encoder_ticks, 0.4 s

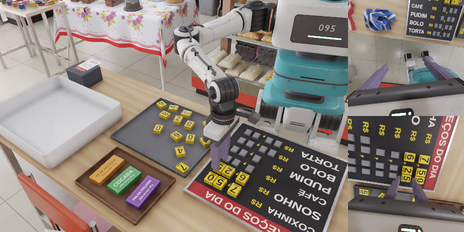R joints 88 39 -90 81 88 -88 -34, 541 -235 903, 0 0 -100, 97 -25 0, 41. L joints 130 45 -82 122 -45 103 -95, 266 158 1159, 0 0 -100, 0 -100 0, 128. Torso joints 357. Base. Camera 1171 -112 1573, -73 -31 -61, -36 93 -5
3044,2491,1027,2964,3054,1045,1663,41,3530,2555,1116,3436,1533,3221,968,128,357,0,0,2048

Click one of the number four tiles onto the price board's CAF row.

3065,2589,1016,3005,3070,1037,1384,46,3530,2555,1116,3437,1533,3221,968,128,357,0,0,2048
